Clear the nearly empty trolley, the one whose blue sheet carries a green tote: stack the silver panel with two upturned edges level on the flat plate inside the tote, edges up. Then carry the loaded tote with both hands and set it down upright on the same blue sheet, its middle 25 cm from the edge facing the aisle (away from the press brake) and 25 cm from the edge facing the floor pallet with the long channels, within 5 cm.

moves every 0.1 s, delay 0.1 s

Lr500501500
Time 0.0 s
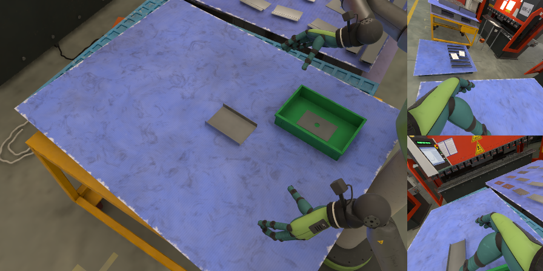C556 R572697457428560464460508592096t515488623i521606624m504606625r487607622l472604602e633689530 L543709332450556566566474571096t515512623i521394624m504394625r487393622l472396602e630736279

L497499504498502502500t500494501i500506501m500506500r500506500l500504502
L493497510495504505500t500489501i500511501m500512500r500512500l500509504
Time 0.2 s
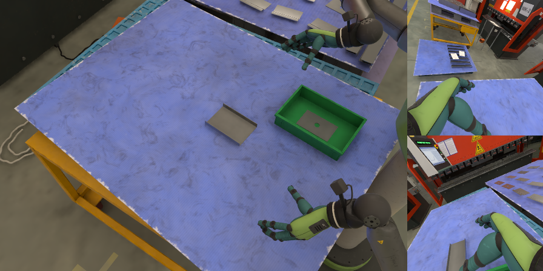C556 R572697457428560464460508592096t515488623i521606624m504606625r487607622l472604602e633689530 L543709333450556566567476571096t515511624i521396625m504395625r487395622l472397603e629736279

L487494517492507508500t500488501i500512501m500512500r500512500
L483493524488510511500t500488500i500512500m500512500r500512500
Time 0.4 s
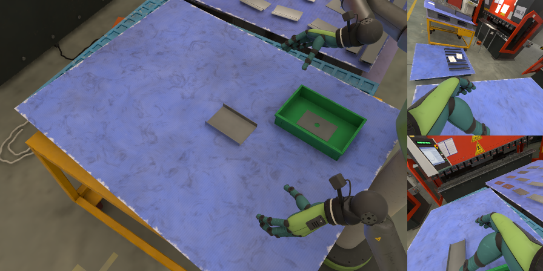C556 R572697457428560464461508592096t515488623i521606624m504606625r487607622l472604602e633689530 L540708337450557565571484568082t515502624i521405626m504405625r487404622l472403606e627735280

L480491533485514514500t500488500i500511500m500512500r500512500l501505503
L478490542482517517500t500488500i500511500m500512500r500512500l501510503
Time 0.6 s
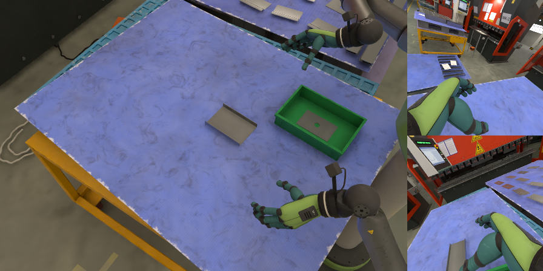C556 R572697457428560464461508592096t515488623i521606624m504606625r487607622l472604602e633689530 L536706344451560564579499561067t515495624i521413626m504412625r488412622l472405607e623735282

L478490546481518518500t500488500i500511500m500512500r500512500l501515503
L481492548481519517500t500489500i500511500m500512500r500512500l500515501
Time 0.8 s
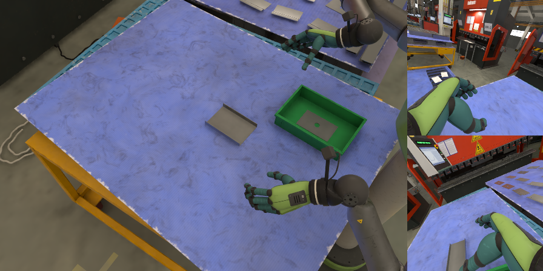C556 R572697457428560464461508592096t515488623i521606624m504606625r487607622l472604602e633689530 L532704351452562562584514552056t515489624i521418626m504418625r488418622l473412609e620734284

L484493550482519517500t500490500i500510500m500510500r500506500l500512500
L486495551482519517500t500497500i500506500m500505500r500505500l500503500
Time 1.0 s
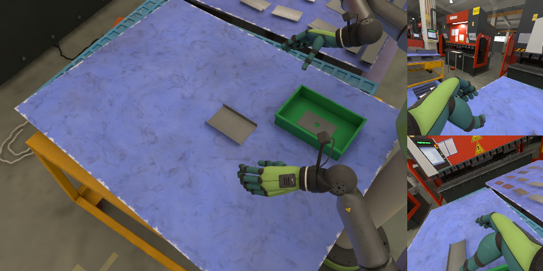C556 R572697457428560464461508592096t515488623i521606624m504606625r487607622l472604602e633689530 L527703364453565559588535532039t515481624i521426626m504427625r488426622l473424609e613733290

L488498551482520517500t500498500i500503500m500503500r500503500l500504500e480492515
L491500551482520516500i500502500m500501500r500503500l500502500e481489514
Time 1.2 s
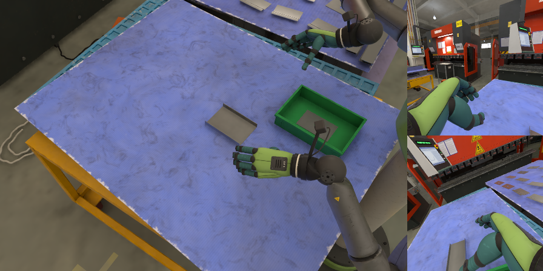C556 R572697457428560464461508592096t515488623i521606624m504606625r487607622l472604602e633689530 L525702373453567557587546517036t515479625i521429626m504428625r488427622l473424609e610733292

L494502552482521515500t500493499i500505499m500503499
L496505553482522515500t500498500i500500499m500501500
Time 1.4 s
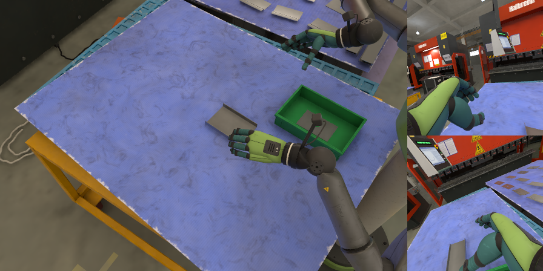C556 R572697457428560464461508592096t515488623i521606624m504606625r487607622l472604602e633689530 L523702384454570555582557497034t515479624i521430626m504429625r488429622l473427609e606730295

L498508553482522515500t500499500i500499500
L500511551482522515500m500499500
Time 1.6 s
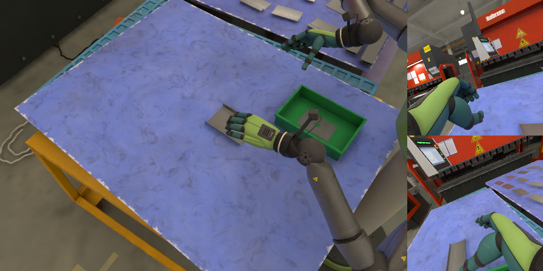C556 R572697457428560464461508592096t515488623i521606624m504606625r487607622l472604602e633689530 L523704398455573552570565470030t515476624i521431625m504430625r488429622l473427609e599726301

L502514551482523515500
L504517549482524514500e480472514
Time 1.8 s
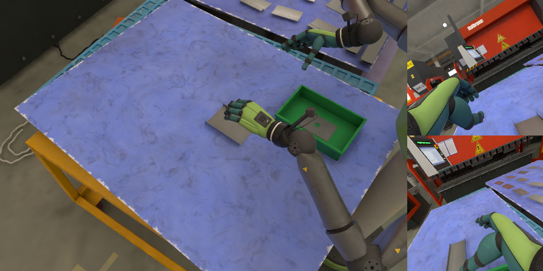C556 R572697457428560464461508592096t515488623i521606624m504606625r487607622l472604602e633689530 L523707407455574550559566455031t515476624i521430625m504430625r488429622l473427609e597724303

L506520547482525513500
L507522543482525512500
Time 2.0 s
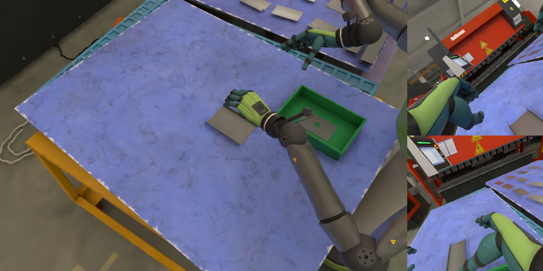C556 R572697457428560464461508592096t515488623i521606624m504606625r487607622l472604602e633689530 L524711418456576547542564436032t515477624i521430625m504430625r488429622l473427609e593718307

L507525540482525512500
L507527536483525512500
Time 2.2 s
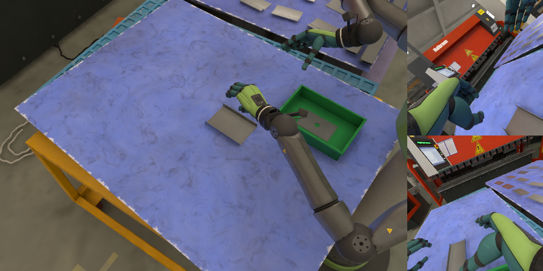C556 R572697457428560464461508592096t515488623i521606624m504606625r487607622l472604602e633689530 L526716427457579544523557421032t515477624i521430625m504430625r488429622l473427609e588711311

L508529532483526511500
L509531530482527511500
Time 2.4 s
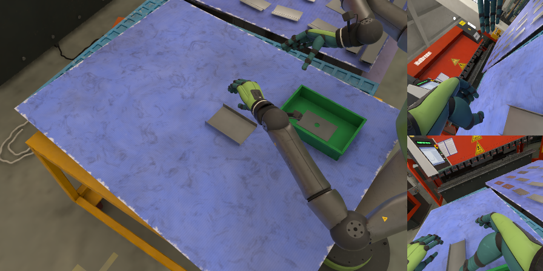C556 R572697457428560464461508592096t515488623i521606624m504606625r487607622l472604602e633689530 L527722434458581542503547412032t515477624i521430625m504430625r488429622l473427609e585707317

L508532526483527511500
L508534522483527511500
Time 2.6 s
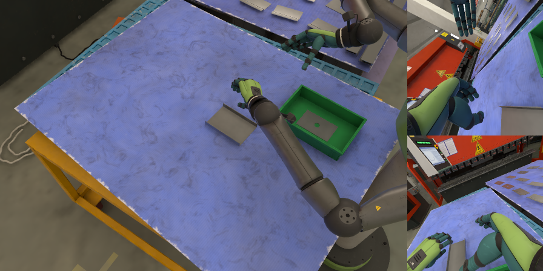C556 R572697457428560464461508592096t515488623i521606624m504606625r487607622l472604602e633689530 L529730440459583539481534408032t515477624i521430625m504430625r488429622l473427609e583707325

L506534516485525510500
L505532510487522508500
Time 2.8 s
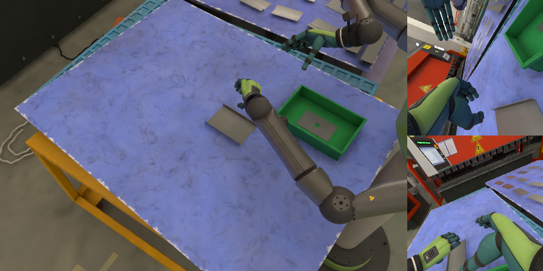C556 R572697457428560464461508592096t515488623i521606624m504606625r487607622l472604602e633689530 L531739445461585536457517412032t515477624i521430625m504430625r488429622l473427609e582709338

L504527504489518506500
L503522501491513505500
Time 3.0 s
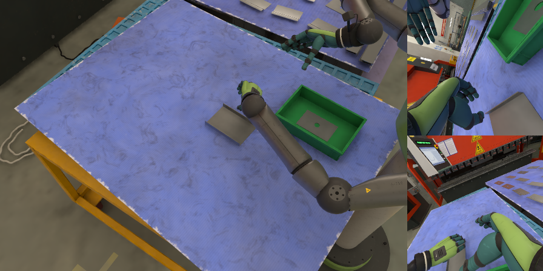C556 R572697457428560464461508592096t515488623i521606624m504606625r487607622l472604602e633689530 L532744446461586535446510416032t515477624i521430625m504430625r488429622l473427609e582710341

L502517499494509504500
L502511498496506502500
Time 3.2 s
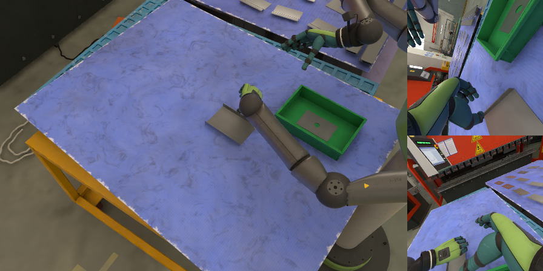C556 R572697457428560464461508592096t515488623i521606624m504606625r487607622l472604602e633689530 L533749446461586533438502422032t515477624i521430625m504430625r488429622l473427609e582710346

L501506498
hold
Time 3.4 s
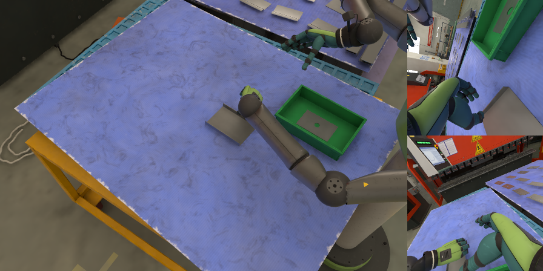C556 R572697457428560464460508592096t515488623i521606624m504606625r487607622l472604602e633689530 L533751446462587532436500423032t515477624i521430625m504430625r488429622l473427609e582710346

hold
L500500500
L500501501
L500504501
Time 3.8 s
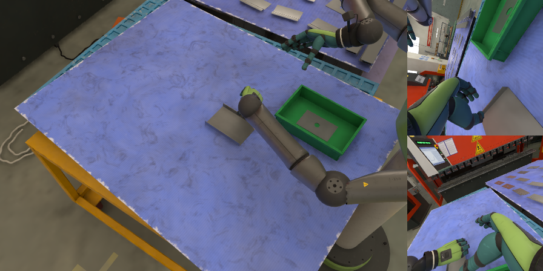C556 R572697457428560464460508592096t515488623i521606624m504606625r487607622l472604602e633689530 L533751446462587532436500423032t515477624i521430625m504430625r488429622l473427609e582710347

L499505502
L499505502e500498502
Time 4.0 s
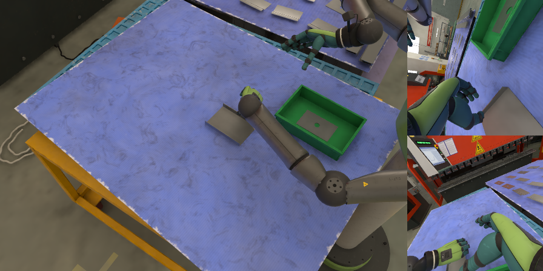C556 R572697457428560464460508592096t515488623i521606624m504606625r487607622l472604602e633689530 L533752446462587532436500423032t515477624i521430625m504430625r488429622l473427609e582711347

L499505502500501500500
L499505501
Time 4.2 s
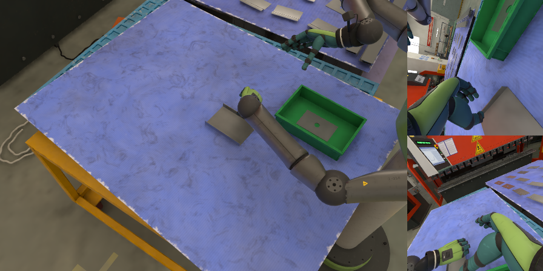C556 R572697457428560464460508592096t515488623i521606624m504606625r487607622l472604602e633689530 L533753446462587532436500423032t515477624i521430625m504430625r488429622l473427609e582710348

L499505502
L499505502
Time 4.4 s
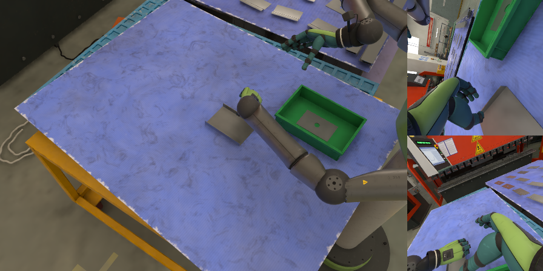C556 R572697457428560464461508592096t515488623i521606624m504606625r487607622l472604602e633689530 L533754447462587532435500424032t515477624i521430625m504430625r488429622l473427609e583711348

L499505502
L500505501
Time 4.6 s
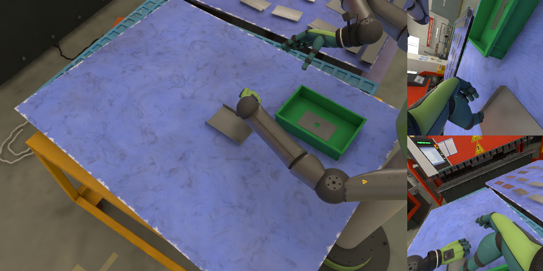C556 R572697457428560464460508592096t515488623i521606624m504606625r487607622l472604602e633689530 L532755447462587532435500424032t515477624i521430625m504430625r488429622l473427609e583711349

L500505501
L499505501
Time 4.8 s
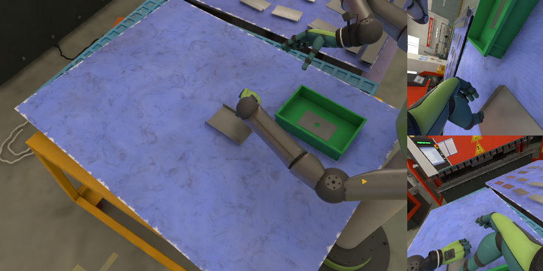C556 R572697457428560464460508592096t515488623i521606624m504606625r487607622l472604602e633689530 L532756447462587532435500424032t515477624i521430625m504430625r488429622l473427609e583712349

L499505501
L500505501
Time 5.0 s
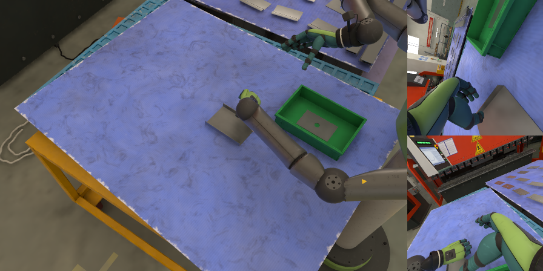C556 R572697457428560464460508592096t515488623i521606624m504606625r487607622l472604602e633689530 L532757447462587532435500424032t515477624i521430625m504430625r488429622l473427609e583712350

L500505501
L499506501
